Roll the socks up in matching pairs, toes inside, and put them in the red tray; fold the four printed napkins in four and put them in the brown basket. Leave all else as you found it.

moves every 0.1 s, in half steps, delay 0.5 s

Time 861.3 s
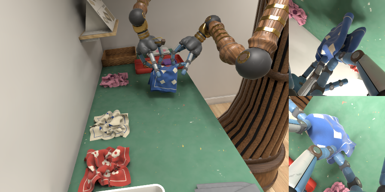C531 R504608504526597502404526493000t500486681i646500657m500503671r354500657e521503594 L530608506429571495571571505000t500508677i646500657m500491672r354500657e586571407

hold
hold
hold
hold
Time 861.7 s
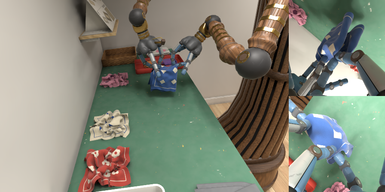C531 R504608504526597502404526493000t500486681i646500657m500503671r354500657e521503594 L531608506429571495570571505000t500508677i646500657m500491672r354500657e586571407

hold
hold
hold
hold
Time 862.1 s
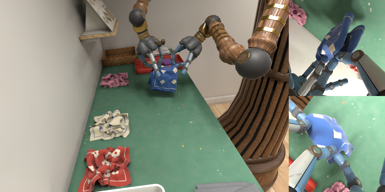C531 R504608504526597502404526493000t500486681i646500657m500503671r354500657e521503594 L531608506429571495570571505000t500508677i646500657m500491672r354500657e586571407

hold
hold
hold
hold
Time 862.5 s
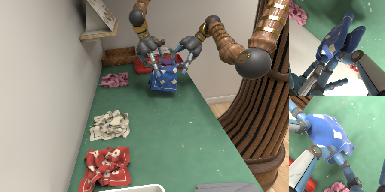C531 R504608504526597502404526493000t500486681i646500657m500503671r354500657e521503594 L531608506429571495570571505000t500508677i646500657m500491672r354500657e586571407

hold
hold
hold
hold
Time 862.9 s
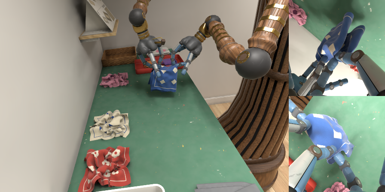C531 R504608504526597502404526493000t500486681i646500657m500503671r354500657e521503594 L531608506429571495570571505000t500508677i646500657m500491672r354500657e586571407

hold
hold
hold
hold
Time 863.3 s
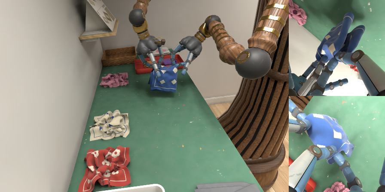C531 R504608504526597502404526493000t500486681i646500657m500503671r354500657e521503594 L531608506429571495570571505000t500508677i646500657m500491672r354500657e586571407

R501510510e500502498 L501510510
R499522520 L499522520
R500526526 L499528524
R500526526 L502528526
R500526530 L502526532e494512526
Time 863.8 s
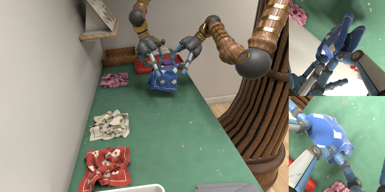C531 R504608504526597502404526493000t500486681i646500657m500503671r354500657e521503594 L531608506429571495570571505000t500508677i646500657m500491672r354500657e586571407

R500526536 L500524536e492512533
R500524538 L498524538e494516534
R500524538 L498526538e496518534
R498524538 L500526538e498516534
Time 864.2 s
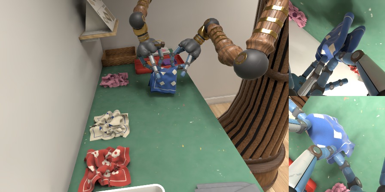C531 R503613509526597502404526492000t500486681i646500657m500503671r354500657e521505596 L530614511429571494570571505000t500508677i646500657m500491672r354500657e586574412

R498524538 L500524538
R498528540 L498528538
R498534540 L500534538
R498536540e507516518 L500536540
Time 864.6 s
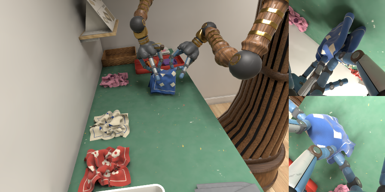C531 R503619517526597502404526493000t500486681i646500657m500503671r354500657e523508602 L529620519430571494570571505000t500508677i646500657m500491672r354500657e585578420

R498534538 L498534540
R498534538 L498534538
R500534540 L500534538
R498534540 L500534538e500510536
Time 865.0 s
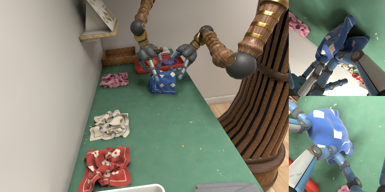C531 R502626525526597502404526492000t500486681i646500657m500503671r354500657e524511608 L529626527430571494571571505000t500508677i646500657m500491672r354500657e585582428

R498534536 L498534538e500508536
R498530532 L498530532e502508530
R500524526 L500524526
R499520524 L501522524
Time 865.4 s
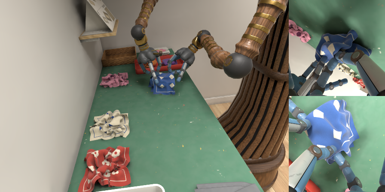C531 R501634534526596502404526492000t500486681i646500657m500503671r354500657e526515613 L528635536430571494571571505000t500508677i646500657m500491672r354500657e587586437

R499520524 L501520522
R499522524 L501522524
R501522524e504512504 L499522524
R501522524e504510504 L499522524
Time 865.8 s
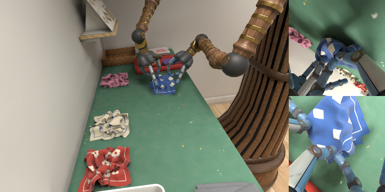C531 R500641542526596502404526492000t500486681i646500657m500503671r354500657e528519616 L528642544430571494570571505000t500508677i646500657m500491672r354500657e587588444

R499520522 L499520522
R501512512 L503512512
hold
L502498498
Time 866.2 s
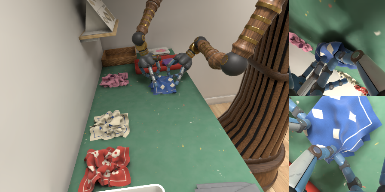C531 R500646547526596502404526492000t500486681i646500657m500503671r354500657e530521619 L527647549430571494570571505000t500508677i646500657m500491672r354500657e589589450

R502496498
hold
hold
hold
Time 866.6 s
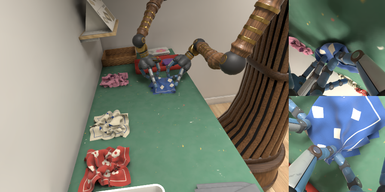C531 R500649551526597502404526492000t500486681i646500657m500503671r354500657e531523620 L527650552429571494570571505000t500508677i646500657m500491672r354500657e589590453

hold
hold
R503474480 L503474480
R506450462 L506448462e488488461
R507438455 L505438454e485484455
